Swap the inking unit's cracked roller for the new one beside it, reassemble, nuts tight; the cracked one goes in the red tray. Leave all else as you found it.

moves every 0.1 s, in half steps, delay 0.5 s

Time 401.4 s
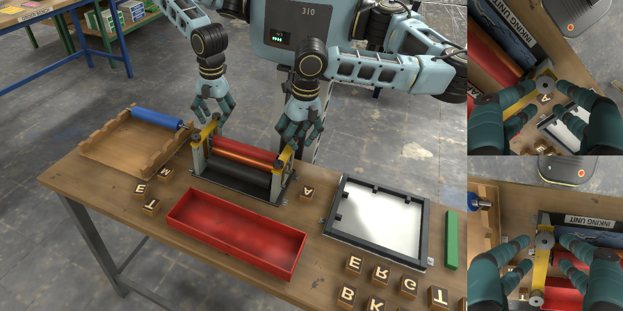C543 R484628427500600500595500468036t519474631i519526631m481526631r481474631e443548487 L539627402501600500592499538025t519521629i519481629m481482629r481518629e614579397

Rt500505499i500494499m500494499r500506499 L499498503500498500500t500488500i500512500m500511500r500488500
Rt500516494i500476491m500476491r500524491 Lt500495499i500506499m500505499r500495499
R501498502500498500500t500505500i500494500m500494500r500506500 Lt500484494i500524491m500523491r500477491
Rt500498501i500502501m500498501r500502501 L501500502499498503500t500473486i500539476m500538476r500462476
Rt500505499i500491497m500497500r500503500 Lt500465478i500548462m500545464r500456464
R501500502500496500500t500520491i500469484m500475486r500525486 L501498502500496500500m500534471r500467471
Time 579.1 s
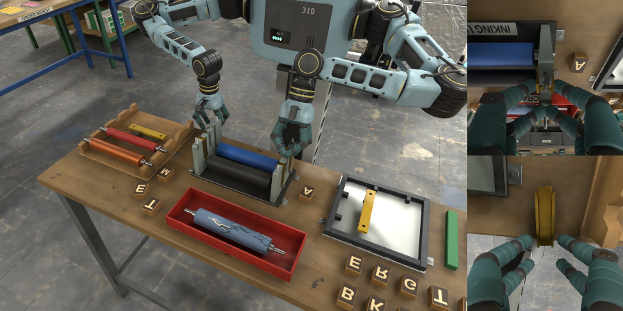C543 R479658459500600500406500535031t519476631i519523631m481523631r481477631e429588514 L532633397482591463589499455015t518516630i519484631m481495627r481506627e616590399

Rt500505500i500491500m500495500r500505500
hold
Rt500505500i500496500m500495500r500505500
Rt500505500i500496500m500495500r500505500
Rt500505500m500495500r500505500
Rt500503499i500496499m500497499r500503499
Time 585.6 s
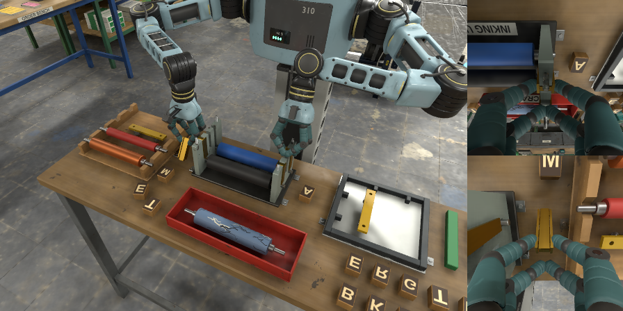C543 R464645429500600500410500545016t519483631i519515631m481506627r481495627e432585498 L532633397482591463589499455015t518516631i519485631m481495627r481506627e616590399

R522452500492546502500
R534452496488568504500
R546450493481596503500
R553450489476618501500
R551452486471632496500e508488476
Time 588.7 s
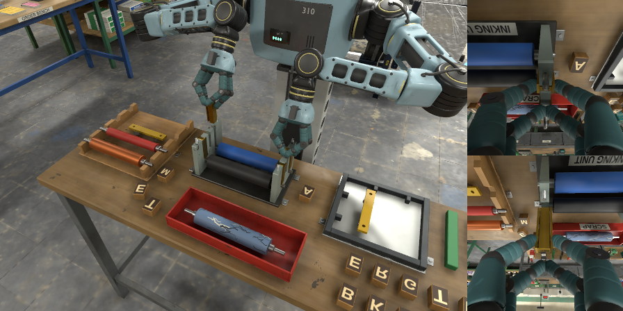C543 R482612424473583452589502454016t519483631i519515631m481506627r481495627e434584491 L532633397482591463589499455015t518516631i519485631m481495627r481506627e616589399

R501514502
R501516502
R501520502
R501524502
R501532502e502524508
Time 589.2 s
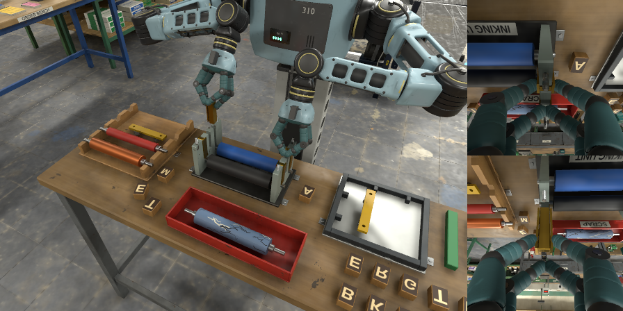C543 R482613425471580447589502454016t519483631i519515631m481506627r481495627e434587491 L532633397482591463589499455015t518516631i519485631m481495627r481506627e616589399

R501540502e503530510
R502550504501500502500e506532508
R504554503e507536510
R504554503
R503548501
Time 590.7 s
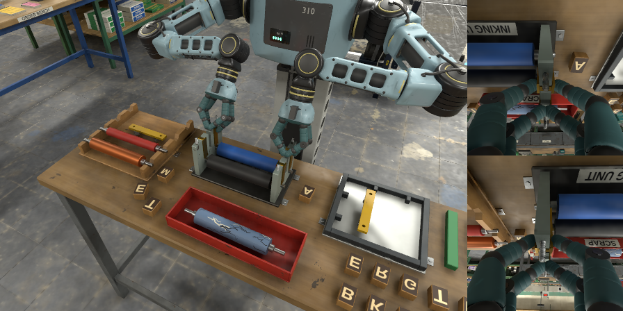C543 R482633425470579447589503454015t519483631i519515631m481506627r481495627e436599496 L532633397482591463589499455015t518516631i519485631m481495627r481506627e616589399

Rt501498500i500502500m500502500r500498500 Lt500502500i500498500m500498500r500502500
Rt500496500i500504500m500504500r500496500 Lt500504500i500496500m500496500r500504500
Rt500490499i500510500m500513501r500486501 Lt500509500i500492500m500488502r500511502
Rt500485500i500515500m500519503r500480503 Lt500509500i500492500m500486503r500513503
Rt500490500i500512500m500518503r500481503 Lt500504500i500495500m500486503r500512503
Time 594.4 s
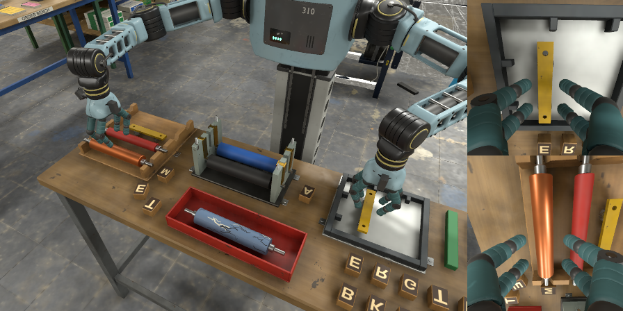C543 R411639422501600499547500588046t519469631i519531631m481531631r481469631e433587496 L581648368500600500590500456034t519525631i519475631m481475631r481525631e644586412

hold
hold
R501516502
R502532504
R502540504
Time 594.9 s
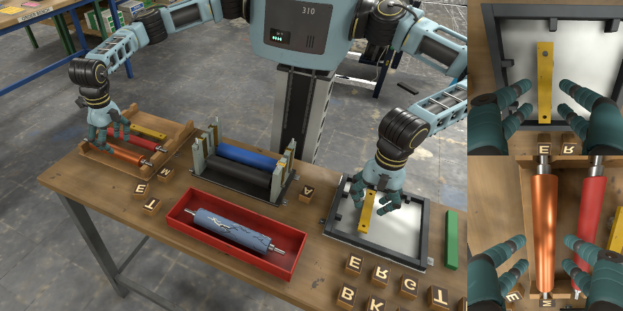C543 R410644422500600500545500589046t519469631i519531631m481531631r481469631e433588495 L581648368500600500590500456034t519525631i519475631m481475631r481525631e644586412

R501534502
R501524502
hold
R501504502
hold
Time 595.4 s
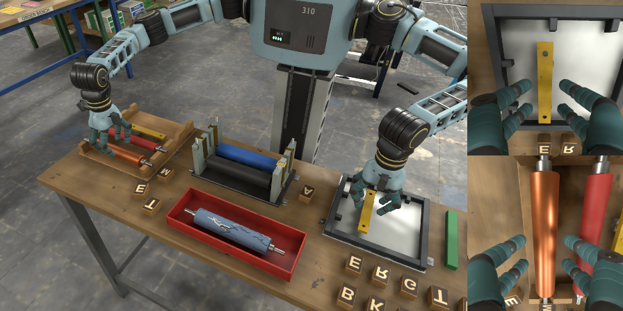C543 R410648422500600500545500589046t519469631i519531631m481531631r481469631e433589495 L581648368500600500590500456034t519525631i519475631m481475631r481525631e644586412

R501500502
hold
hold
Rt500512500i500488500m500489500r500512500
hold
Rt500512500i500488500m500488500r500512500
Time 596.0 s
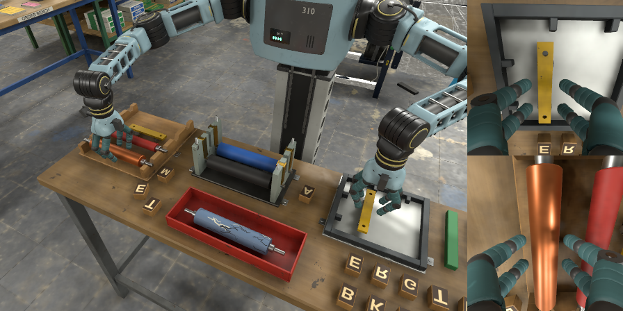C543 R410652422500600500545500589046t519469631i519531631m481531631r481469631e434591495 L581648368500600500590500456034t519525631i519475631m481475631r481525631e644586412

Rt500501500i500499500m500499500r500501500
Rt500515494i500477491m500478491r500522491
Rt500528486i500458476m500459477r500541477
Rt500536479i500449462m500450463r500550463
hold
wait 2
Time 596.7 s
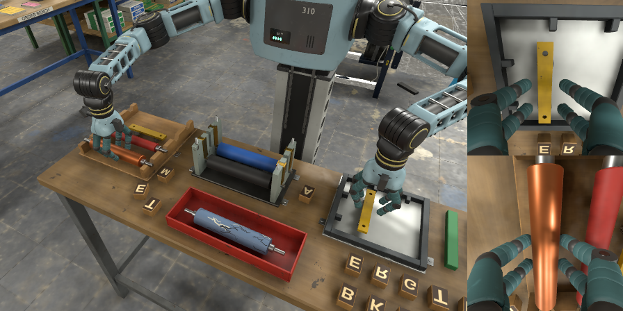C543 R410652422500600500545500589033t519476632i519525632m481525632r481476632e434591495 L581648368500600500590500456034t519525631i519475631m481475631r481525631e644586412

Rt499534481r500548465
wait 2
R501496502
R501494502
R501490502
R502482504
R502470504
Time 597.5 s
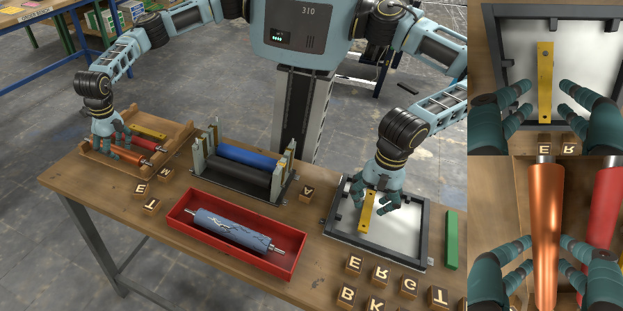C543 R410652422500600500545500589029t519479630i519523631m481523631r481478631e434591495 L581648368500600500590500456034t519525631i519475631m481475631r481525631e644586412

R502454504
R502442504
R507430501
R515428499
R534430496
R555432495501502502500
R579434492
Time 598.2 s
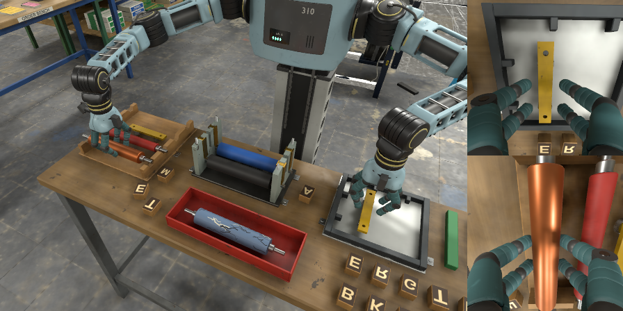C543 R410648422500600500545500589029t519479630i519523631m481523631r481478631e433590495 L580648368500600500590500456034t519525631i519475631m481475631r481525631e644586412

R602434489501500502500
R620438485
R629442485501498502500
R631446484501500502500
R631450484
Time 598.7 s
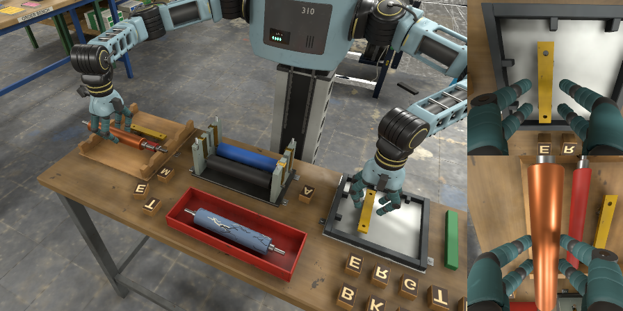C543 R416634421500600500545500589029t519479630i519523631m481523631r481478631e432585496 L580648368500600500590500456034t519525631i519475631m481475631r481525631e644586412

R631458484503500501500e522474451
R631464484e527466446 Le496496496
R632470483e529454445
R631476484501500502500e537462444
R631484484e542474441
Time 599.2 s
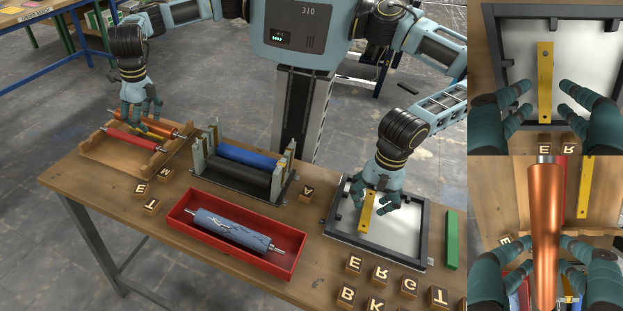C543 R441622417497600501545501589029t519479630i519523631m481523631r481478631e433583492 L581648368500600500590500456034t519525631i519475631m481475631r481525631e644586412

R631490484501498502500e548472440
R631494484e555478436
R629498485501500502500e561482438
R621504486e563490442
R605512490
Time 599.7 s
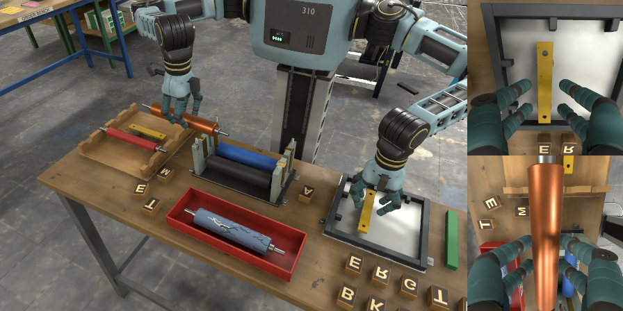C543 R468616413496600502545500589029t519479630i519523631m481523631r481478631e439576482 L581648368500600500590500456034t519525631i519475631m481475631r481525631e644585412

R581518493500500500500
R555524497t500533482i500449461m500450463
R530524498
R514522502
R505514502
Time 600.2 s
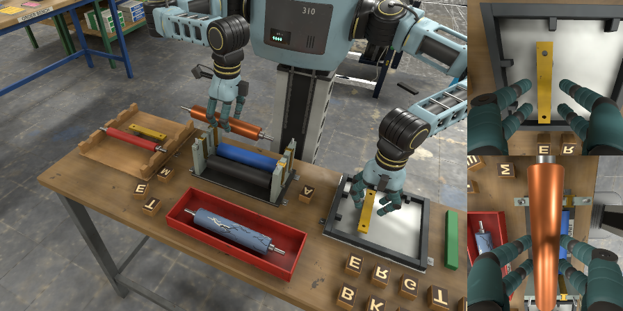C543 R495617408494600503545500589029t519479630i519523631m481523631r481478631e450572468 L581648368500600500590500456034t519525631i519475631m481475631r481525631e644585412

R500508504
hold
hold
hold
hold
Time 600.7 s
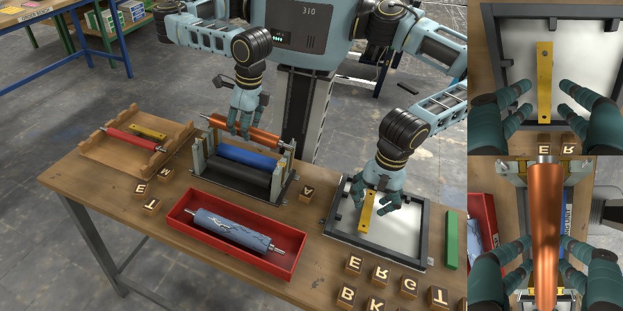C543 R505622407494600503545500589029t519479630i519523631m481523631r481478631e457574463 L581648368500600500590500456034t519525631i519475631m481475631r481525631e644585412

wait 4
R497504504500498500500
R497514504
R497524504
R499526503
R499522503
R499514503
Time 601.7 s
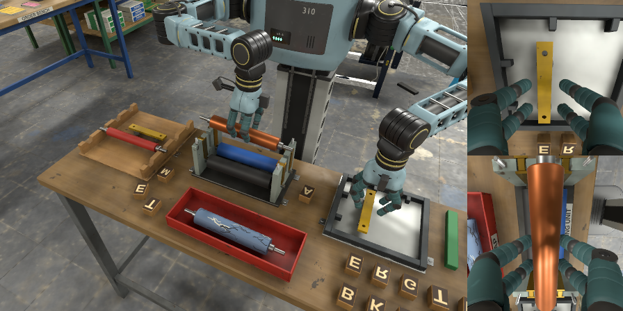C543 R505623407494600503545500589029t519479630i519523631m481523631r481478631e457575463 L581648368500600500590500456034t519525631i519475631m481475631r481525631e644585412

R503506501
R505502502
R507500501
R505502502499500498500
R503506501498500496500
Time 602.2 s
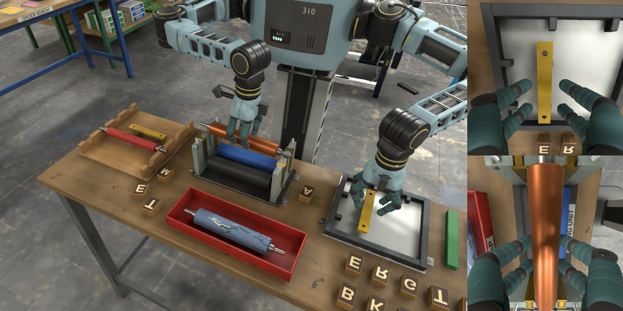C543 R504629407494600503544500590029t519479630i519523631m481523631r481478631e457577463 L581648368500600500590500456034t519525631i519475631m481475631r481525631e644585412

R499510503497500495500
R499516503496500493500
R500522504496500491500
R498538505
R498552505
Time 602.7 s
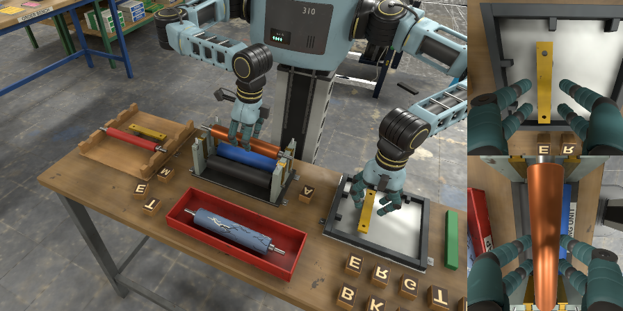C543 R505631406495600503544500590029t519479630i519523631m481523631r481478631e457578462 L581648368500600500590500456034t519525631i519475631m481475631r481525631e644585412

R497554504
R499544503
R499526503t500533483m499450462r499548465
R500512504
hold
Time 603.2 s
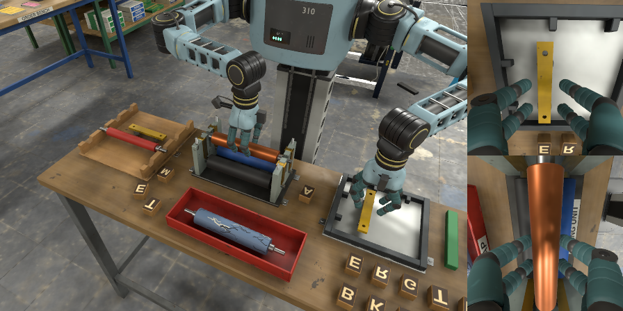C543 R505637407500600500544500590029t519479630i519523631m481523631r481478631e455581464 L581648368500600500590500456034t519525631i519475631m481475631r481525631e644585412

hold
R497502504t500526488i499458474m499459475r499540477
Rt500509497i500484495m500484495r500515495
Rt500499500i500501500m500501500r500499500
Rt500497500i500503500m500503500r500497500
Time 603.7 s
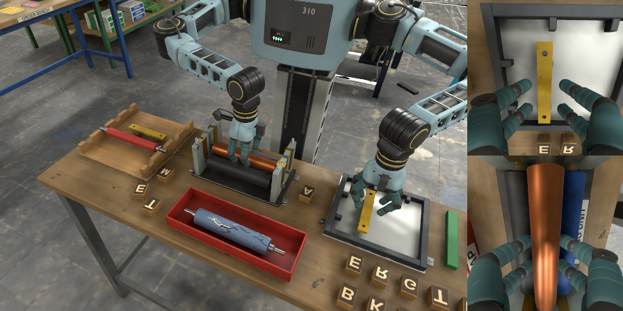C543 R505645407500600500544500590029t519479630i519523631m481523631r481478631e455585465 L581648368500600500590500456034t519525631i519475631m481475631r481525631e644585412

Rt500496500i500505500m500505500r500496500
Rt500493500i500508500m500507500r500493500
Ri500508500m500508500r500492500
Ri500508500m500508500r500492500
Ri500507500m500507500r500494500
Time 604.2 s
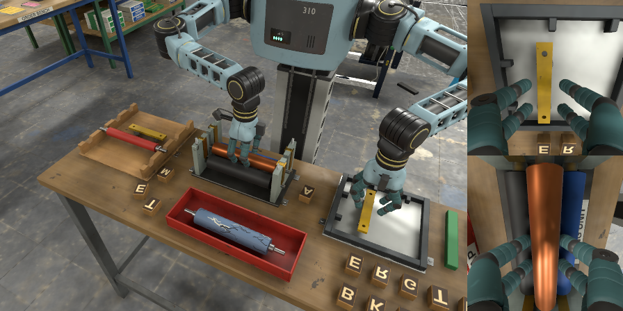C543 R505645407500600500544500590033t519476630i519524631m481524631r481476631e455585465 L581648368500600500590500456034t519525631i519475631m481475631r481525631e644585412

R500502504t500500501r500498501
R500500504i500504501m500504501r500501501
R500496504i500501501m500501501
R499488503i500498500m500498500r500502500
R499472503t499501500i500496500m500496500
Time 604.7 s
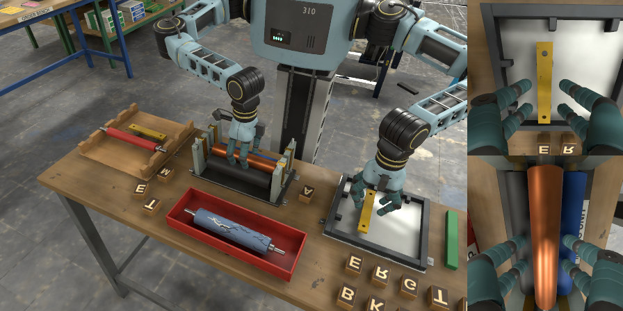C543 R505645406500600500544500590046t519469630i519531631m481531631r481468631e455585465 L581648368500600500590500456034t519525631i519475631m481475631r481525631e644585412

R499452503m500497500
R499430503r500501500
R497418504
R490424507
R479440511
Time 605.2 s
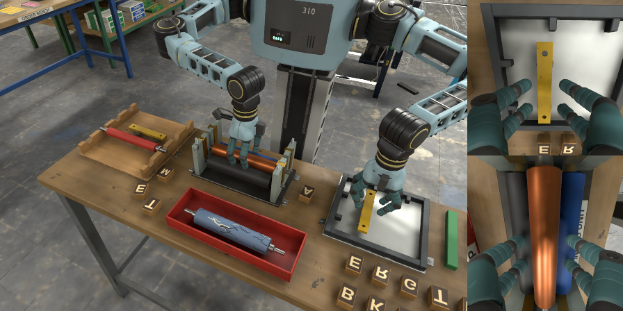C543 R505644407500600500544500590049t519469631i519534631m481534631r481468631e455585465 L581648368500600500590500456034t519525631i519475631m481475631r481525631e644585412

R457458517
R433466522t501500500
R404472532
R384476540
R370482545
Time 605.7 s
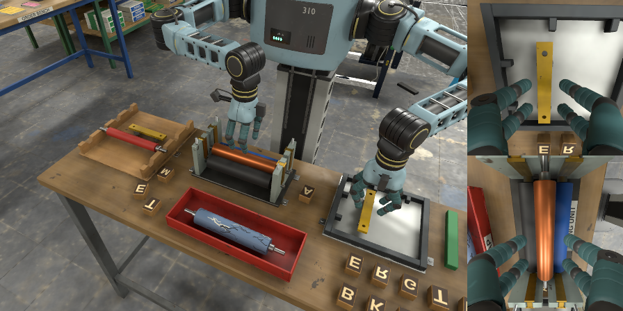C543 R504630407500600500544500590046t518469631i519531631m481531631r481469631e454579465 L581648368500600500590500456034t519525631i519475631m481475631r481525631e644585412

R367488547
R365494548
R367500547
R367506547
R367514547
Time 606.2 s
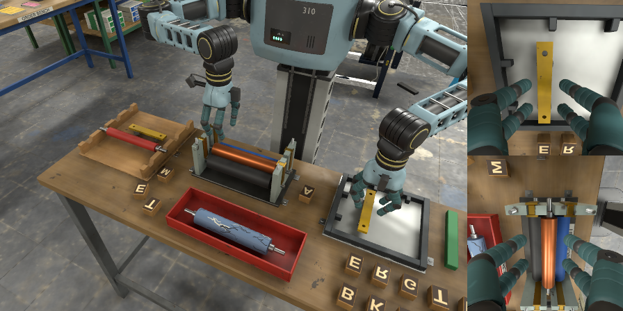C543 R487623413500600500544500590046t519469631i519531631m481531631r481469631e445576474 L581648368500600500590500456034t519525631i519475631m481475631r481525631e644585412

R367520547
R367526547
R367534547
R370540545
R384544540
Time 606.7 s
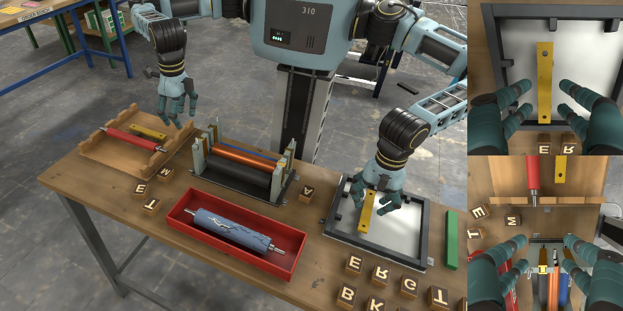C543 R458622423500600500544500590046t519469631i519531631m481531631r481469631e433576493 L581648368500600500590500456034t519525631i519475631m481475631r481525631e644585412

R403546535
R430548526
R454548516
R478548509
R491546504498502501500
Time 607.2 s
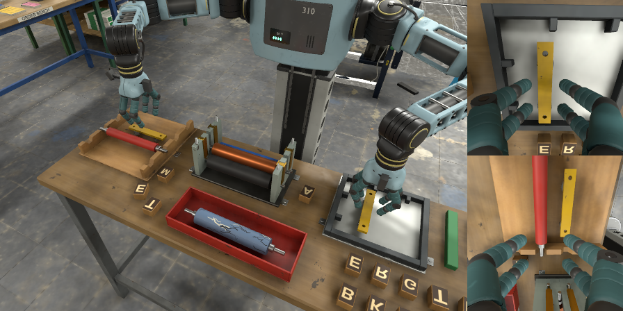C543 R430629432501600500544499590046t519469631i519531631m481531631r481469631e429578508 L581648368500600500590500456034t519525631i519475631m481475631r481525631e644585412

R499540503
R501532502
R503520501
R503510501
hold
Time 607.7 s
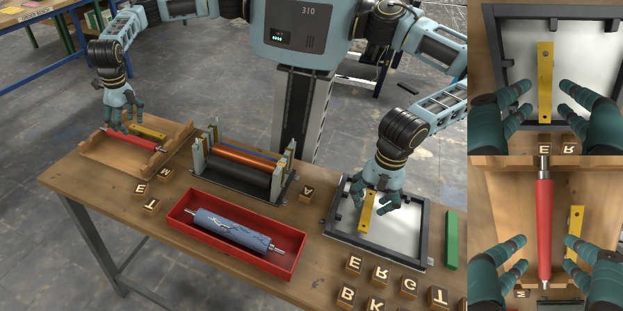C543 R418640437500600501544499590046t519469631i519531631m481531631r481469631e428581512 L581648368500600500590500456034t519525631i519475631m481475631r481525631e644585412

hold
R501500502
hold
hold
hold
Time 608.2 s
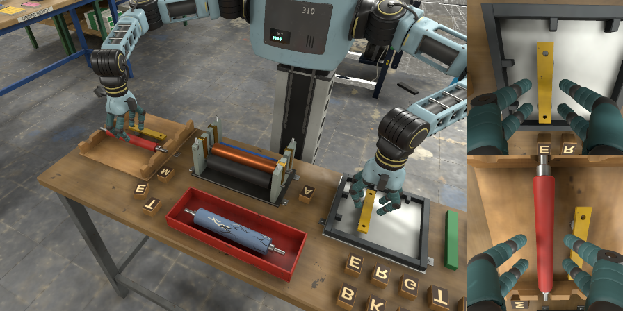C543 R417645437500600500545500589046t519469631i519531631m481531631r481469631e428583513 L581648368500600500590500456034t519525631i519475631m481475631r481525631e644585412

hold
R503498501
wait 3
R503518501e500496491
R503534501e501502488
R503540501e502508490
R503534501
R501522502
R501512502
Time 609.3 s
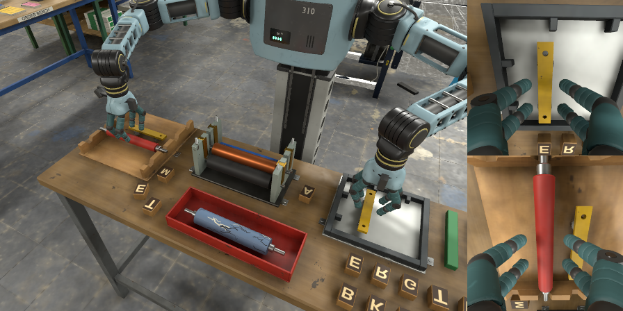C543 R418645437500600500545500589046t519469631i519531631m481531631r481469631e428583512 L581648368500600500590500456034t519525631i519475631m481475631r481525631e644585412

R501504502
hold
hold
hold
Rt500512500i500488500m500488500r500512500
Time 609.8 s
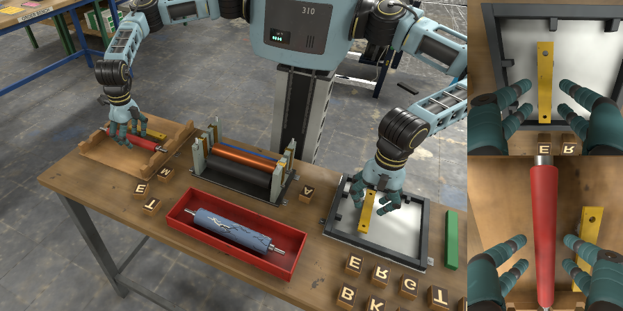C543 R418652436500600500545500589046t519469631i519531631m481531631r481469631e429584511 L581648368500600500590500456034t519525631i519475631m481475631r481525631e644585412

hold
Rt500513500i500488500m500488500r500512500
Rt500506500i500494500m500494500r500506500
Rt500502500i500499500m500499500r500501500
Rt500515494i500477491m500478491r500521491
Rt500528485i500459475m500459476r500539476
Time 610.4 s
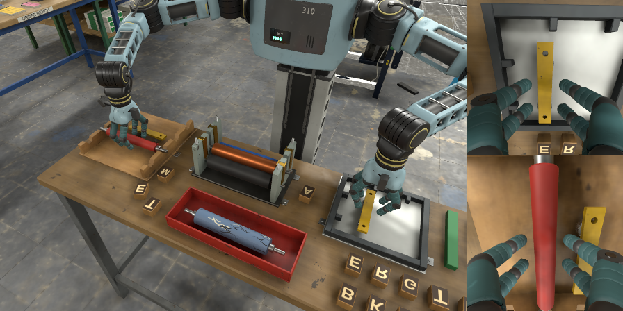C543 R418653436500600500545500589042t519472631i519529631m481530631r481471631e429585511 L581648368500600500590500456034t519525631i519475631m481475631r481525631e644585412

Rt500536477i500450461m500451462r500548462
Ri500450460m500451461
Rm500451460
Rt499533479i500450459
hold
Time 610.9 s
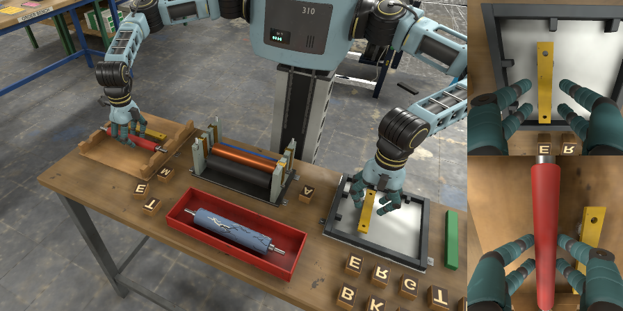C543 R418653436500600500545500589024t519481632i519521632m481520631r481481631e429585511 L581648368500600500590500456034t519525631i519475631m481475631r481525631e644585412

hold
hold
R501492502
R501488502
R501476502
R503462501
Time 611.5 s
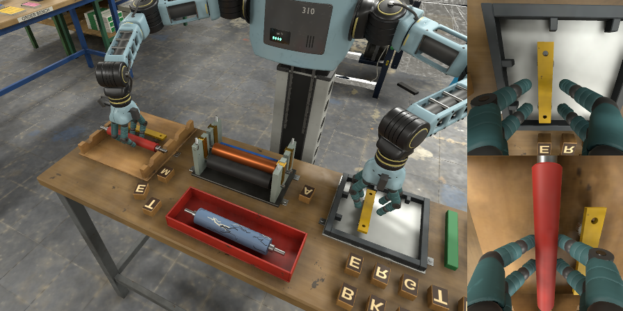C543 R418653436500600500545500589020t519483630i519520631m481519631r481483630e429585511 L581648368500600500590500456034t519525631i519475631m481475631r481525631e644585412

R507446501
R514436497
R528432493501500502500
R549430487
R572432479
R596432472
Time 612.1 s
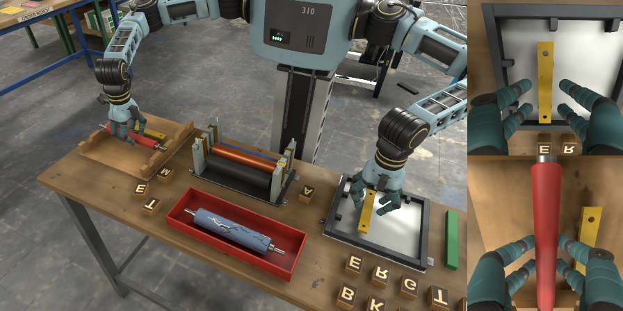C543 R418650436500600500545500589020t519483630i519520631m481519631r481483630e428584512 L581648368500600500590500456034t519525631i519475631m481475631r481525631e644585412

R610434465501500502500
R616438464
R618444463
R619450465501500502500
R619456465e524480423
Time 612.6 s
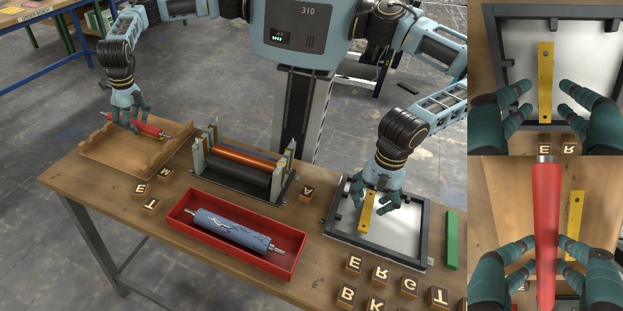C543 R425637434499600500545500589020t519483630i519520631m481519631r481483630e428580511 L581648368500600500590500456034t519525631i519475631m481475631r481525631e644585412

R619462465e532482421
R618468463503498501500e539480418
R616474464
R616480464
R617486466500500500500
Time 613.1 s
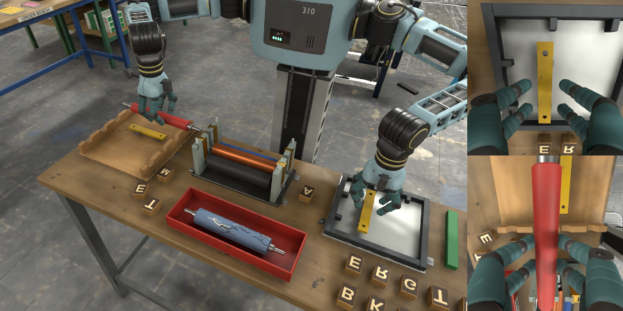C543 R449624426498600501545501589020t519483630i519520631m481519631r481483630e431577499 L581648368500600500590500456034t519525631i519475631m481475631r481525631e644585412

R617494466t500533480i500450458m500451459r500546464
R617498466499500503500
R609504468
R596510472
R572518479500500500500
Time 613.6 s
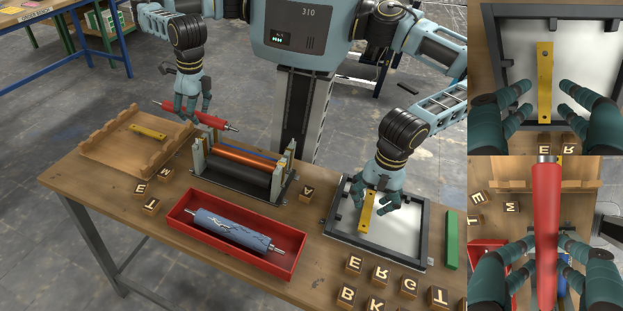C543 R474618417496600502544500590020t519483630i519520631m481519631r481483630e439574482 L581648368500600500590500456034t519525631i519475631m481475631r481525631e644586412

R547524487
R527526495 L497498504
R513522498
R504516503
R499508503
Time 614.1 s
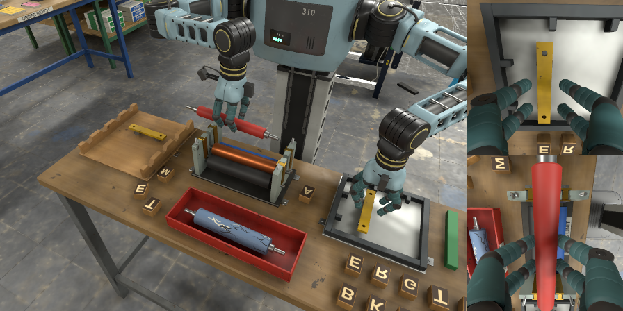C543 R498618409494600503544500590020t519483630i519519631m481519631r481483630e452573466 L581648368500600500590500456034t519525631i519475631m481475631r481525631e644586412

R499504503
R499500503
hold
hold
hold
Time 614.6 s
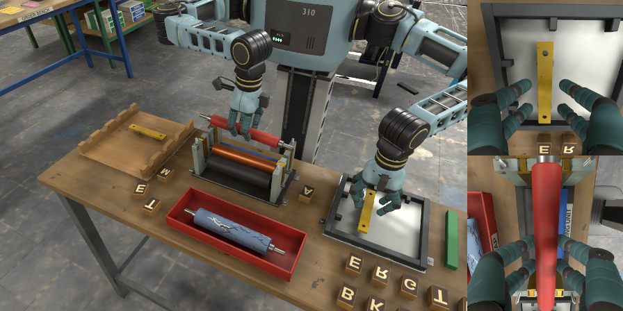C543 R505623407495600503544500590020t519483630i519519631m481519631r481483630e457575463 L581648368500600500590500456034t519525631i519475631m481475631r481525631e644586412

hold
hold
R498496505
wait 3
R498510501
R498520501499498498500t500532481r500546465
R498530501
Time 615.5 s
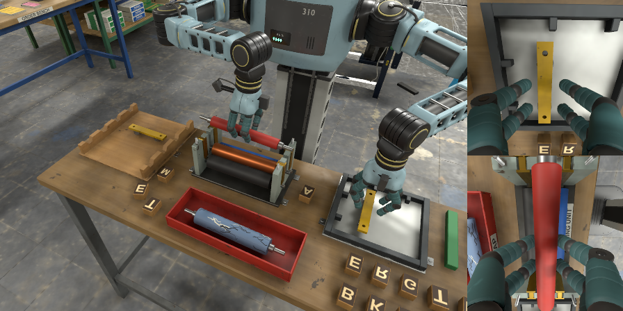C543 R505624407495600503544500590020t519483630i519519631m481519631r481483630e457575463 L581648368500600500590500456034t519525631i519475631m481475631r481525631e644586412

R498528501
R499524503
R499516503
R502510504
R504504500
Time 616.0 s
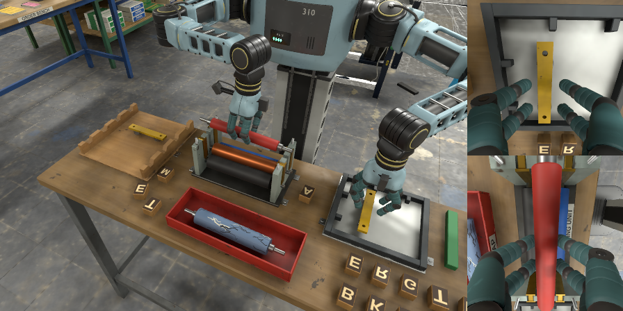C543 R504627407495600503544500590020t519483630i519519631m481519631r481483630e457576463 L581648368500600500590500456034t519525631i519475631m481475631r481525631e644586412

R506502499
R504502500
R501508502498500496500
R500512504497500495500
R499518503496500491500
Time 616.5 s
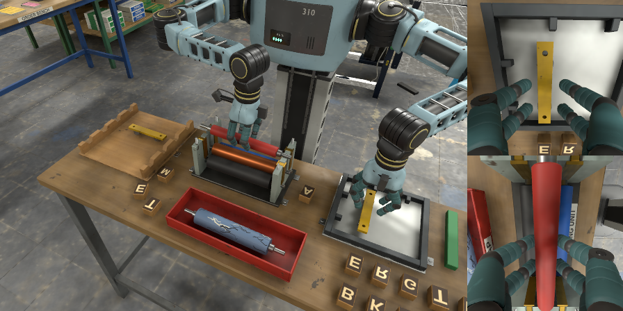C543 R504631407495600503544500590020t519483630i519519631m481519631r481483630e456578463 L581648368500600500590500456034t519525631i519475631m481475631r481525631e644586412

R499522503496500491500
R497524504
R497522504i500451457
R499516503
hold
